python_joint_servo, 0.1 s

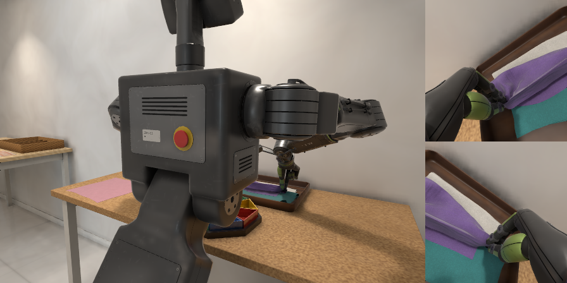R joints 87 25 -112 91 -140 55 -88, 580 -65 52, 8 6 -99, 100 1 9, 0, tips 15 39 125, 24 48 125, 7 50 126, -10 43 56, -22 42 51. L joints 41 33 -51 100 20 -67 53, 568 140 45, 15 -9 -98, -99 1 -15, 0, tips 14 -40 125, 25 -49 125, 6 -50 127, -10 -43 56, -22 -42 51. Torso joints 415. Base. Camera -444 -347 386, 84 52 -14, 53 -85 1
right.servo_j([1.524, 0.432, -1.951, 1.590, -2.440, 0.962, -1.541])
right.gripper.move(0.000)
right.move_thumb(0.015, 0.039, 0.125)
right.move_index(0.024, 0.048, 0.125)
right.move_middle(0.007, 0.050, 0.126)
right.move_ring(-0.010, 0.043, 0.056)
right.move_little(-0.022, 0.042, 0.051)
left.servo_j([0.723, 0.582, -0.898, 1.742, 0.353, -1.176, 0.921])
left.gripper.move(0.000)
left.move_thumb(0.014, -0.040, 0.125)
left.move_index(0.025, -0.049, 0.125)
left.move_middle(0.006, -0.050, 0.127)
left.move_ring(-0.010, -0.043, 0.056)
left.move_little(-0.022, -0.042, 0.051)
torso.move(0.415)
base.move(0.000, 0.000, 0.000)

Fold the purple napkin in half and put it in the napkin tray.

right.servo_j([1.531, 0.432, -1.948, 1.595, -2.432, 0.967, -1.545])
right.move_thumb(0.020, 0.078, 0.104)
right.move_index(0.017, 0.030, 0.116)
right.move_middle(0.003, 0.031, 0.114)
right.move_little(-0.021, 0.041, 0.051)
left.servo_j([0.728, 0.583, -0.895, 1.747, 0.360, -1.184, 0.918])
left.move_thumb(0.020, -0.080, 0.104)
left.move_index(0.018, -0.032, 0.117)
left.move_middle(0.004, -0.030, 0.114)
left.move_ring(-0.011, -0.043, 0.055)
left.move_little(-0.021, -0.041, 0.052)
